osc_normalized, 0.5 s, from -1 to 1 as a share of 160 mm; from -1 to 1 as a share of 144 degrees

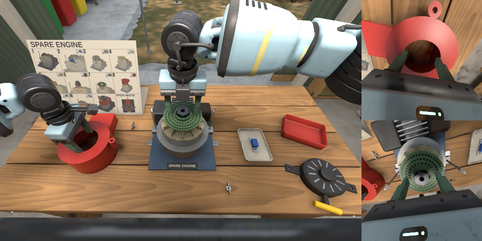R 493 -6 200, -1 -1 -100, -1 -100 1, 68. L 451 325 91, -1 0 -100, -100 1 1, 71. Base. Head 0 52. Camera 181 0 543, 62 0 -79, 0 -100 0

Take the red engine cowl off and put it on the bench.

[-0.002, -0.001, -0.055, 0.000, 0.000, 0.000, -0.23, 0.001, -0.001, -0.003, 0.000, -0.001, 0.000, -0.41, 0.000, 0.000, 0.000, 0.000, 0.000]
